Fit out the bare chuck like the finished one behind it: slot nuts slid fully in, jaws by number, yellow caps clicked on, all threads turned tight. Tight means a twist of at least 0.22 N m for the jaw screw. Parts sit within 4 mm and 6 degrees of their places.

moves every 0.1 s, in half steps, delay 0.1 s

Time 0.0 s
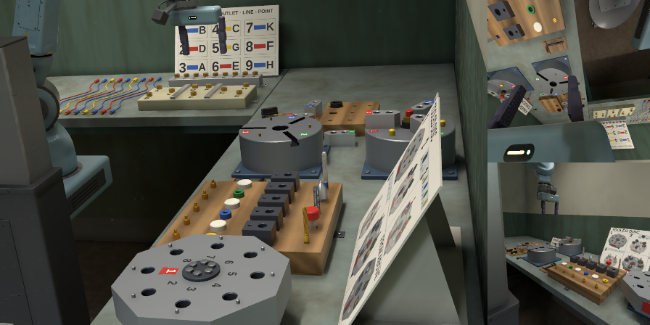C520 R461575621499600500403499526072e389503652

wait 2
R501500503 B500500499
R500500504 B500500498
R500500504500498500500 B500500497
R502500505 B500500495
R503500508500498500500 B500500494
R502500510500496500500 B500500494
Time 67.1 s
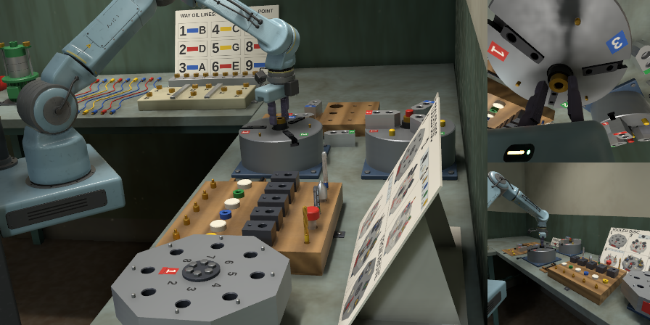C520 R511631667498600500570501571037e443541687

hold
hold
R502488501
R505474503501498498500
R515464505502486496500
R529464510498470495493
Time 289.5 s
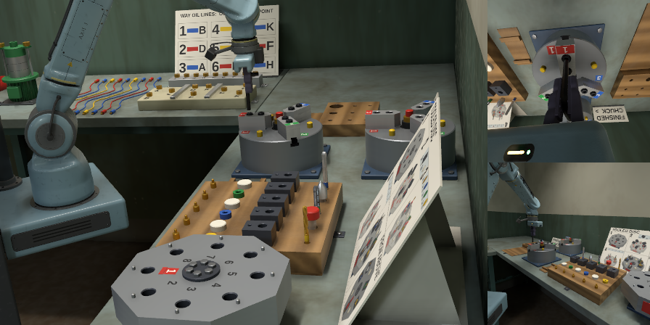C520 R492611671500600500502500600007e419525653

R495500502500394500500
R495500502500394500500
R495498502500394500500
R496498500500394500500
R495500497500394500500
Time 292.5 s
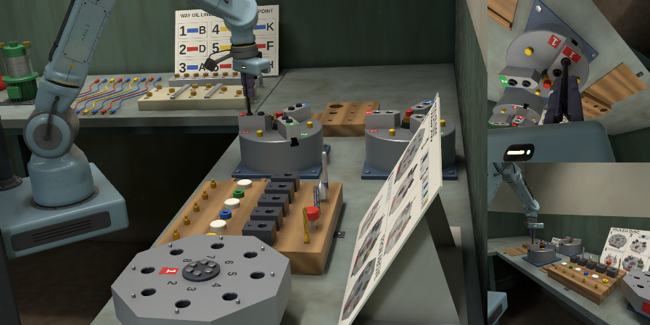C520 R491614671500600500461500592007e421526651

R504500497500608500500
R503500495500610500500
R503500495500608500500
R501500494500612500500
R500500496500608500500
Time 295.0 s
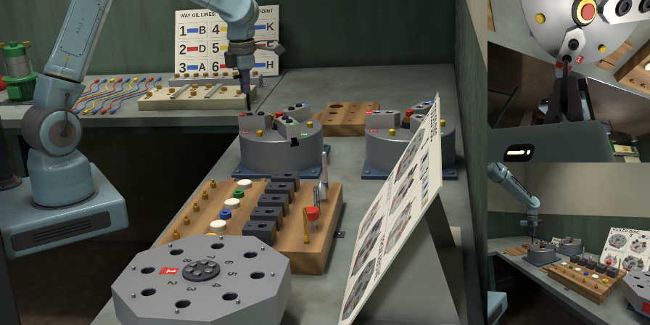C520 R490611669500600499545499411007e415526670

R505498498500390500500
R504498500500390500500
R504500504499392502500
R504500504499394502500e509500473
R504500504500396500500
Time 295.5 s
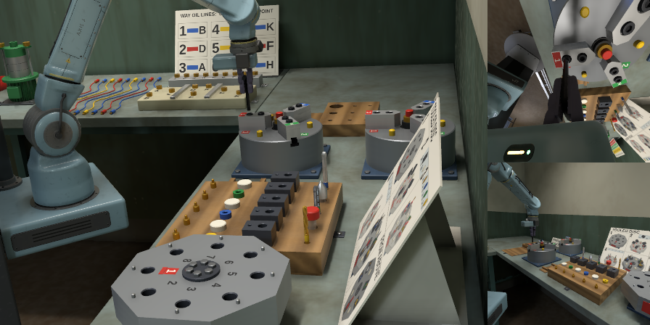C520 R491611669500600500600500494007e417525663

R503500504498394499500
R502500505498394499500
R499500506500394500500
R498500504500394500500
R497500505500396500500
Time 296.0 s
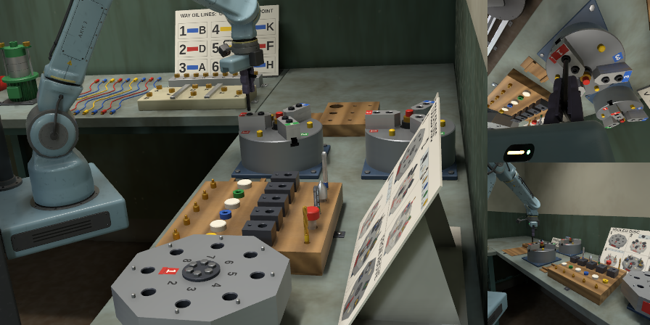C520 R492611670500600500550500587007e419525656

R497500505498396499500
R497498505498394499500
R496498503500394500500
R496500500500394500500
R495500502500396500500
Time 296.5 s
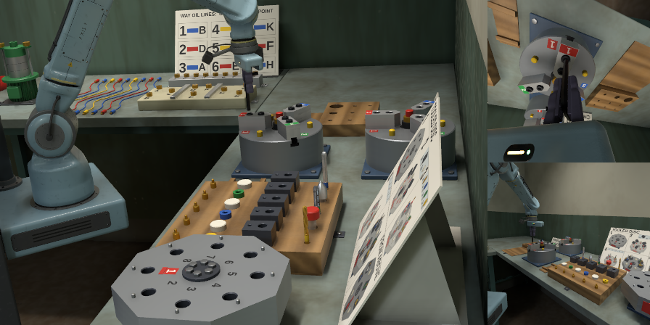C520 R491611671500600500462500593007e419525652

R495500502500396500500
R496500500498396499500
R495500497498394499500
R495500497500394500500
R496500496500402500500
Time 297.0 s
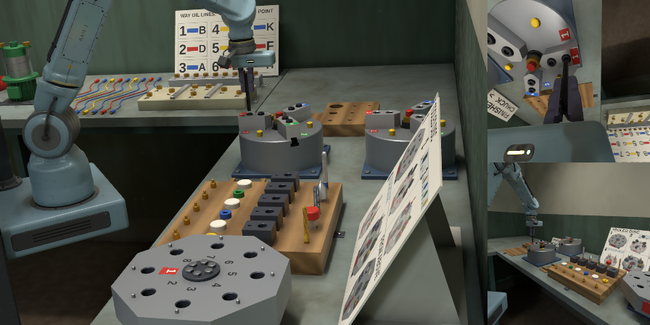C520 R489611671500600500400500508007e420525646

R497500496500424500500
R499502497500448500500
R501506498500470500500
R500508500500486500500
R500510500
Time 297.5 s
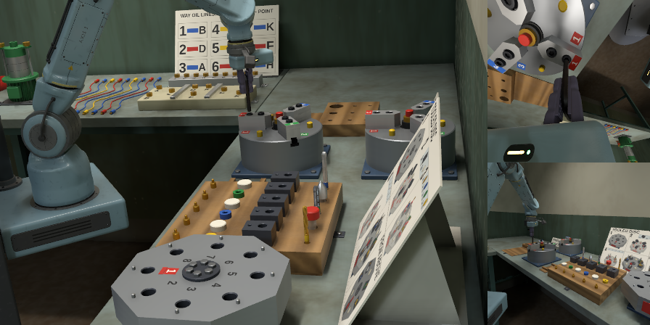C520 R489612670500600500410500456007e421525643

R500510500
R500508500500504500500
R500506500500506500500
R500504500
hold
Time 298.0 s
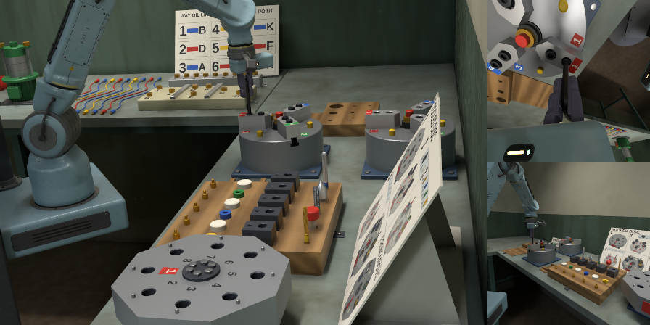C520 R489614671500600500410500457007e421526643

hold
R500498500
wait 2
R502500501500518500500
R501500503500540500500
R503500504500566500500
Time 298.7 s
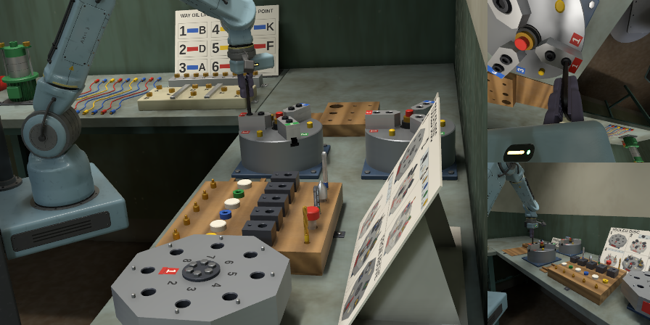C520 R489615671500600500406500466007e421526644

R503500504500588500500
R505500503501600498500
R505500503501602498500
R506498501500606500500
R507500499500606500500
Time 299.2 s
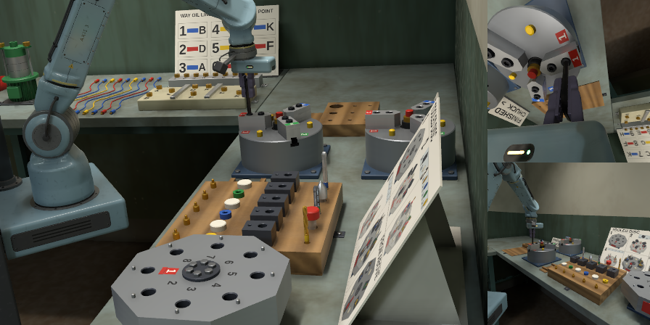C520 R490615671501600500413500550007e421525649

R505500498500610500500e500502513
R505500498500608500500
R504500496500610500500
R504500496500612500500
R503500495500608500500
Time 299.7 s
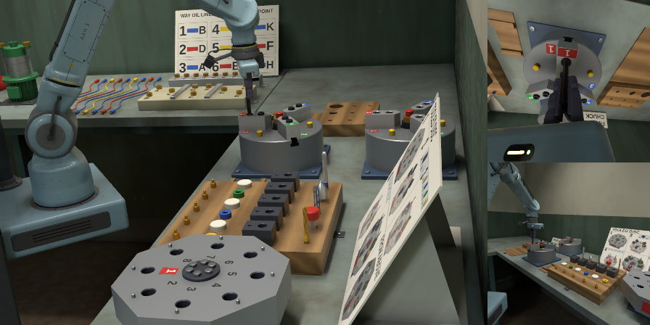C520 R491615671501600499499501600007e420526654

R503500495500610500500
R500500496501608498500
R498500495501608498500
R498500495502608501500
R498500495502608501500
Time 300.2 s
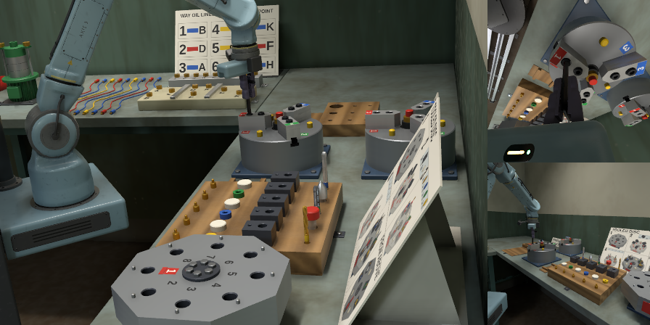C520 R492615669501600499590500543007e419526661

R497500496502610501500
R495500497502610501500
R494500499502608501500
R494500499500608500500
R495500502500608500500
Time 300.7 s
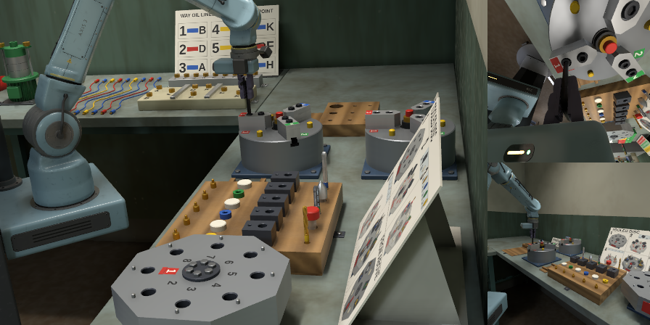C520 R491615668499600499588500452007e418527666

R495500502503610499500
R496500503503606499500
R496500504500602500500
R497500505500588500500
R498500504501564498500
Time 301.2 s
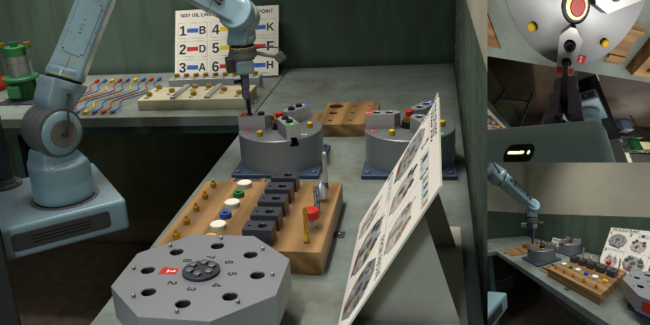C520 R489615669499600499501499400007e416529676

R499494502501536498500e496504518
R500486500500506500500
R500484500500480500500
R501488498500458500500
R504494497500434500500
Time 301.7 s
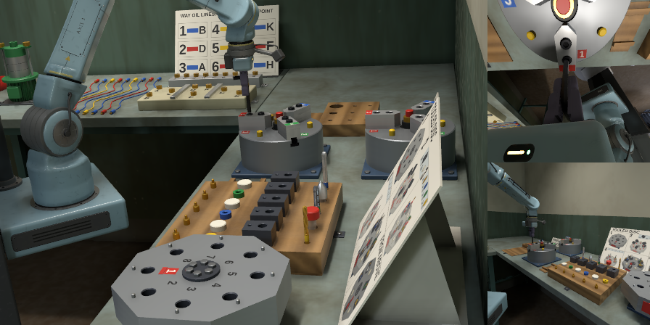C520 R489612669500600500496500400007e414528677

R504498496500412500500
R504498496500398500500
R504498497500392500500
R504500500500390500500
R506500501500388500500
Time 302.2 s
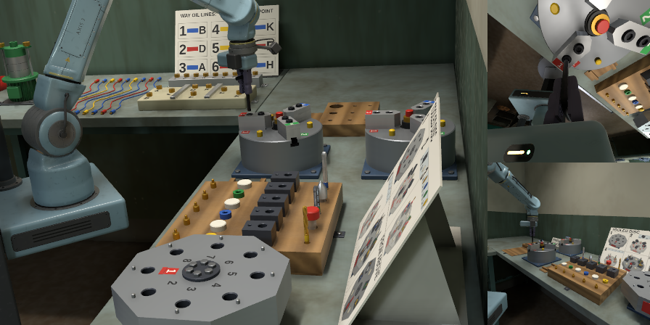C520 R490612668500600500582500443007e416526668

R506500501498388499500
R505500503498388499500
R504498504499390502500
R504498504499390502500
R502500505498392499500
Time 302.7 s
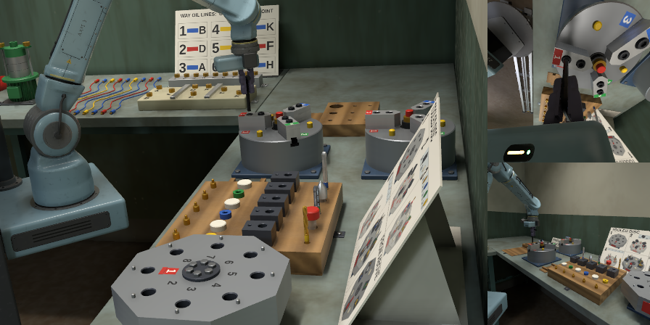C520 R492612669500600499590501543007e418526661

R499500506498392499500
R500500504500392500500
R500500504500394500500
R497500505500396500500
R496500504500394500500
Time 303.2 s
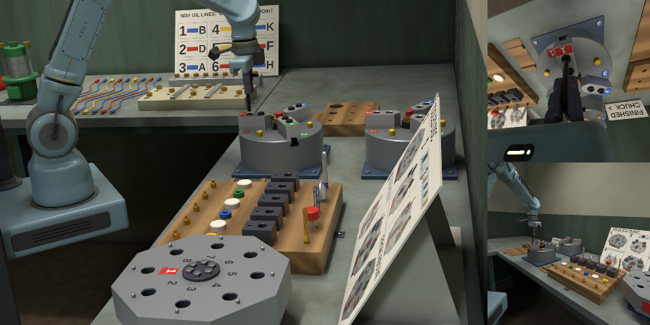C520 R492612671501600500520500598007e419525657

R496500503498394499500
R496500503498394499500
R495498502500394500500
R494498499500396500500
R494500499500396500500
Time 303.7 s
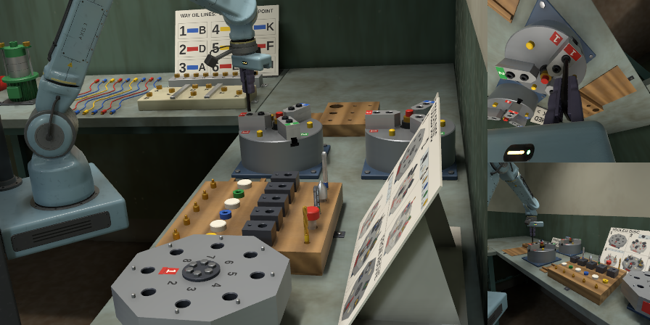C520 R490612671500600500421500562007e419525651

R496500500500394500500
R495500497500392500500
R495500497498394499500
R497500496498396499500
R498500495500394500500
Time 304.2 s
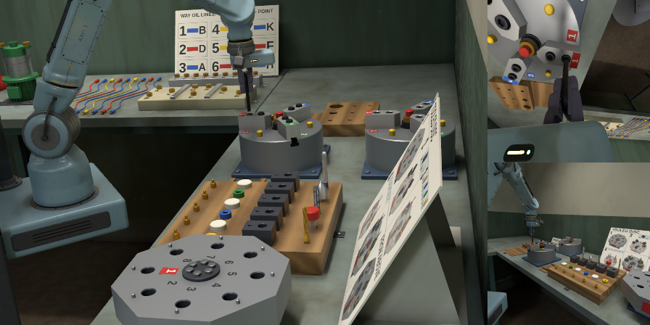C520 R489612671500600500406500466007e420525646

R498500495499396502500
R499500493499394502500
R501500494500396500500
R500500496500416500500e510506471
R501500498500438500500
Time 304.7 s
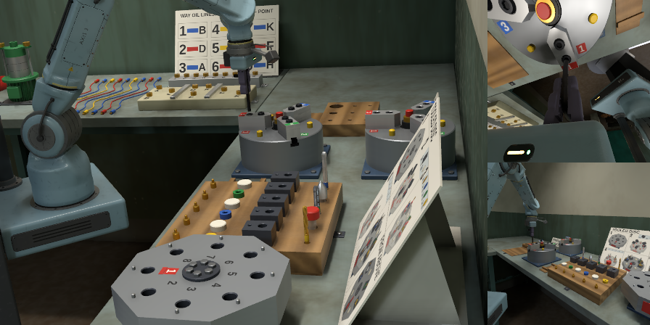C520 R489612669500600500472500404007e421526639

R502504496500464500500
R500508500500480500500
R500510500
R500510500
R500508500500502500500
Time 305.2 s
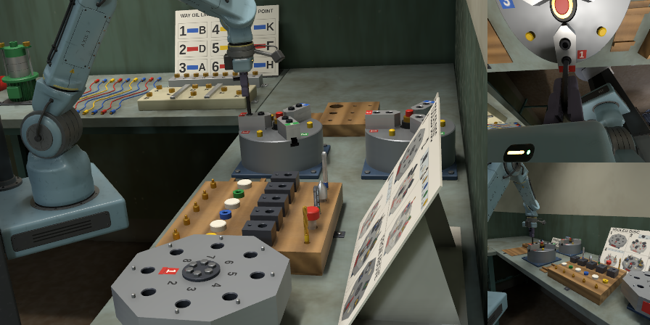C520 R489614669500600500490500400007e423527637

R500508500500504500500
R500506500500504500500
hold
hold
R499498502500522500500
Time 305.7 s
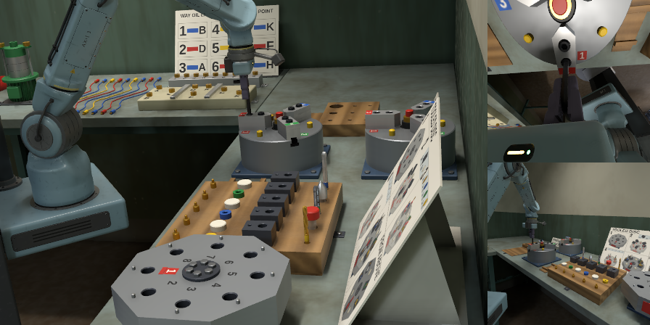C520 R489615669500600500488500401007e423527637

R499498502502548501500
R500498504502576501500
R500498504501594498500
R499498506501604498500
R499498506501606498500
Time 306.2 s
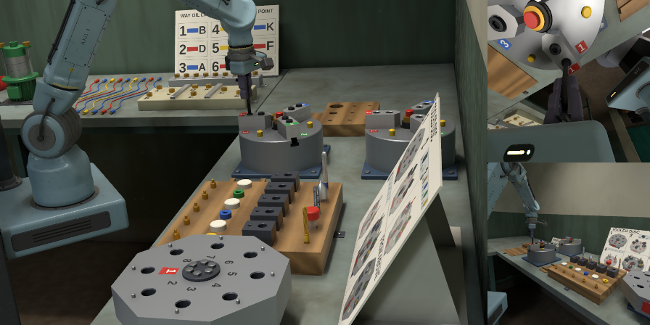C520 R489615670500600501432500427007e422526641

R502500505500608500500
R504500504500606500500
R505498503500606500500
R505498503500608500500
R505500503500606500500
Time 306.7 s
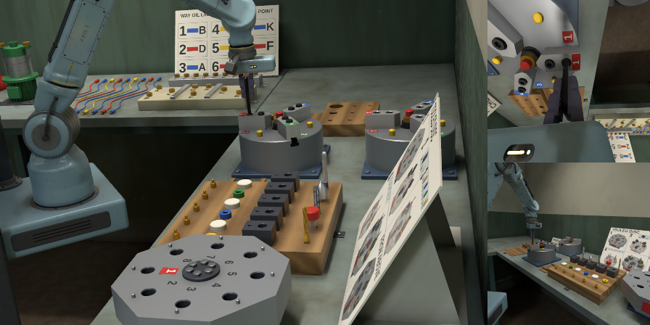C520 R490615671500600500402500521007e421525648

R504500500500606500500
R505498498500608500500
R505498498500606500500
R504500497500606500500
R504500497500608500500
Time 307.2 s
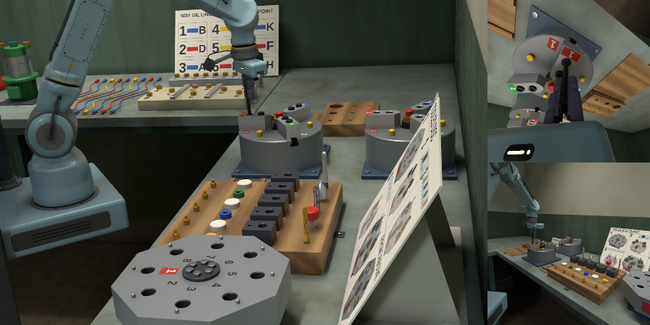C520 R491615671501600500466500594007e420526653

R503500495500608500500
R503500495500606500500
R501500494500606500500
R498500495500606500500
R498500495500606500500
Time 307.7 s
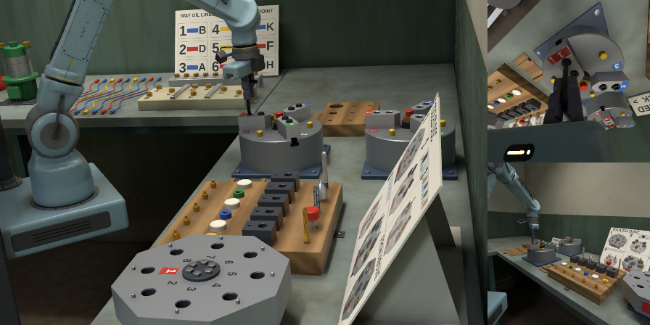C520 R492615670501600499563500578007e419526659

R496500494502610501500
R496500496502614501500
R495500497501612503500
R495500497501614503500
R494500499500614500500
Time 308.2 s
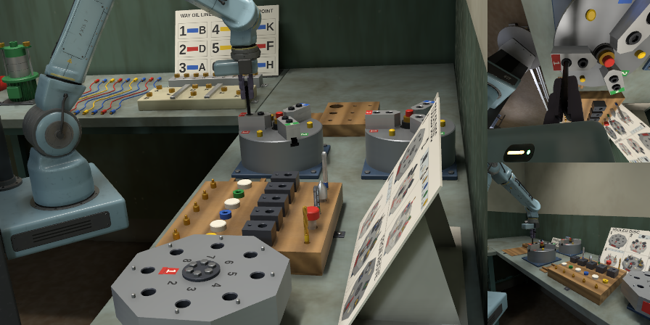C520 R491615668499600499598501483007e418527666

R494500499500612500500
R493500501500614500500
R495500502502610501500
R496500504501608498500
R496500504500598500500
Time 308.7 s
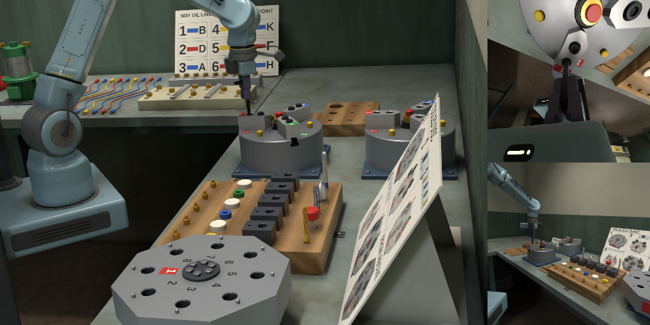C520 R489615668499600500532500405007e416528674

R496500503500578500500
R499498502500552500500
R499490502501522498500e494502513
R500484500500492500500e494498504
R501486498500468500500
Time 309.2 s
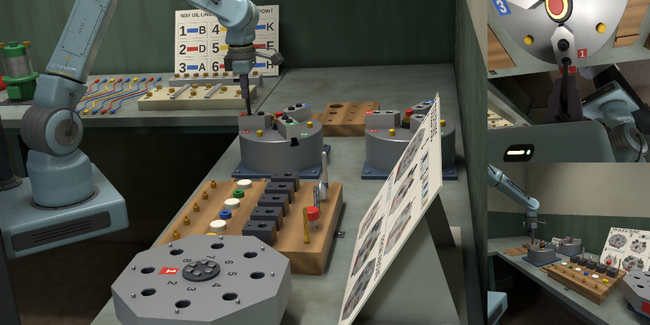C520 R489614669499600500483500401007e415530681

R504492497500446500500
R504494497500418500500
R504498497500398500500
R504500497500392500500
R505498498500392500500
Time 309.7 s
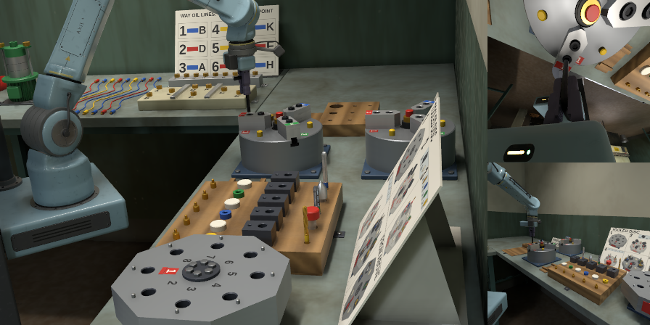C520 R489612669499600500551500414007e415528675

R505498498500392500500
R504500500500392500500
R505500503500388500500
R505500503498388499500
R504500504498390499500
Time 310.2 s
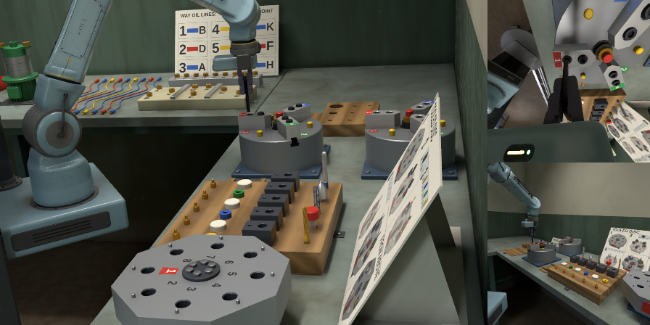C520 R491612669500600499600500502007e417526667

R502500505499390502500
R502500505499388502500
R500498504500390500500
R500498504500390500500
R499500506498388499500
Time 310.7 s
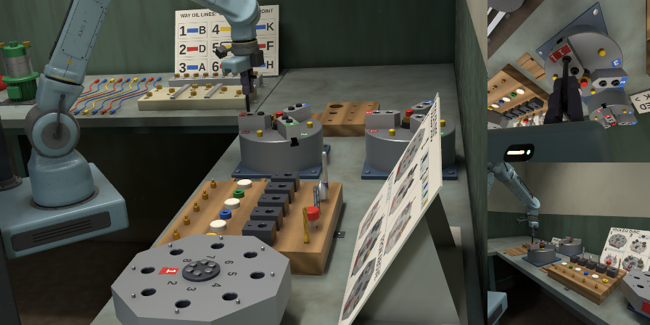C520 R491612670500600499548501588007e418525660

R497500505498392499500
R496500504500392500500
R496500503500394500500
R495500502500394500500
R493498501500394500500
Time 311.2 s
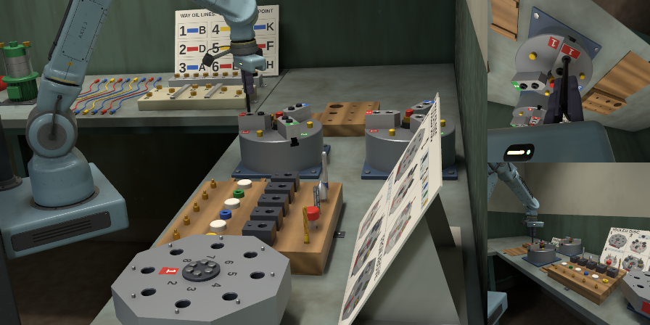C520 R491612671501600500450501587007e419525655

R496500500500392500500
R496500500500392500500
R495500497500396500500
R495500497498398499500
R497500496498414499500
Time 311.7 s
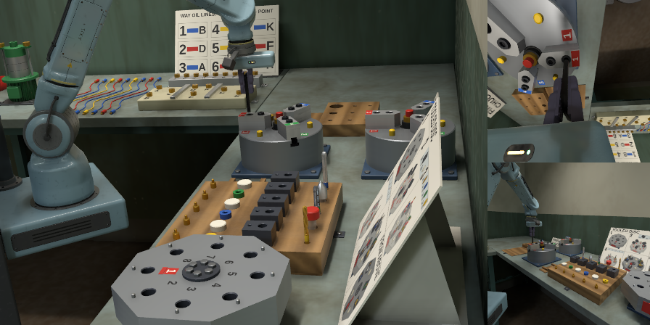C520 R489612671500600500400500504007e419525649

R499500497500438500500
R499504497502460501500
R500508500500482500500
R499510502500494500500
R499510502
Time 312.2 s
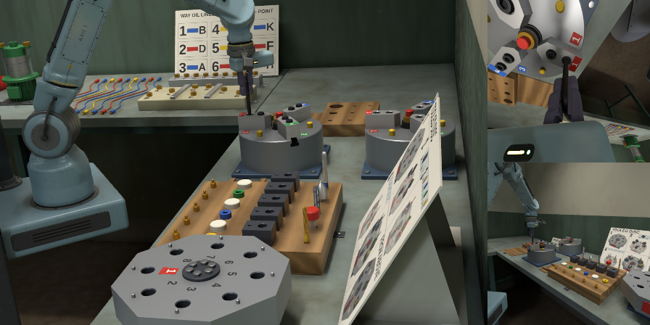C520 R489614671500600501408500462007e420525647

R500508500500502500500
R500508500500506500500
hold
R501510498
hold
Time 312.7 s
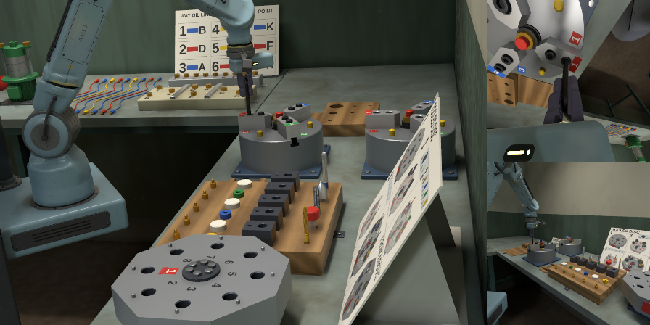C520 R489614671501600501407501464007e420525647

hold
R501506498
R503504499
R503502499500496500500
R499498502500492500500
R499498502500496500500
R499500502500504500500
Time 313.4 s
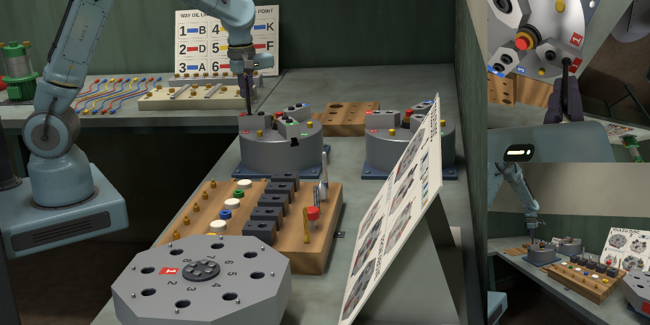C520 R489614671500600501408500461007e420525647

R497500501500510500500
R498500499500512500500
hold
R501500498
R503500499500494500500
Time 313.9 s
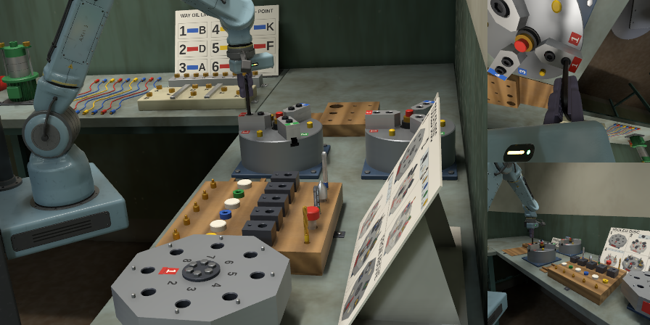C520 R489614671500600500406500467007e420525647

R503500499500488500500
R502500501500490500500
R501500503
R498500504500502500500
R496500503501508498500
